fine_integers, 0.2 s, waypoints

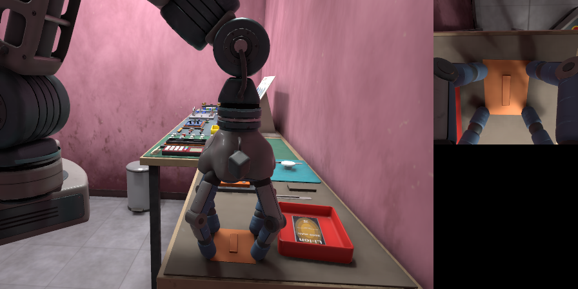R 261 -408 17, 0 0 -100, -1 100 0, 72, tips 0 -45 158, 49 0 158, 0 46 157, -48 0 157. Base. Camera -26 -689 240, 64 74 -21, 76 -65 3
26052,-40763,1742,203,-31406,72,7231,0,-4511,15762,4853,0,15760,0,4620,15719,-4755,0,15745,0,0,0

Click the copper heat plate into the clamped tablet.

26034,-40672,3280,212,-31388,26,5748,0,-3719,15581,3855,0,15589,0,3730,15532,-3860,0,15569,-4,0,-2
